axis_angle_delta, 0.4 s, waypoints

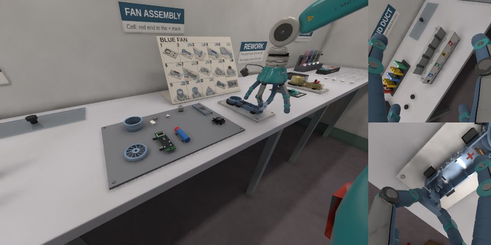R 326 -565 50, -3 -1 -100, -11 -99 2, 29, tips 0 -19 122, 75 0 122, 0 23 122, -75 0 122. L 268 372 369, 69 -37 -62, -46 -89 1, 126, tips 0 73 123, 73 0 123, 0 -73 123, -73 0 123. Base. Head -38 32. Camera 147 -55 246, 67 -53 -52, -62 -79 0

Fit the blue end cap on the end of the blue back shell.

right position: 0.0 0.0 -0.7; rotation: 0.82 0.01 -0.57 0.8; gripper: 1.5; thumb: 0.0 2.9 -2.1; index: 0.1 0.0 -0.1; middle: 0.0 -4.2 -3.4; ring: -0.1 0.0 -0.1
left position: 0.0 0.0 -0.1
base: 0.0 0.0 0.0
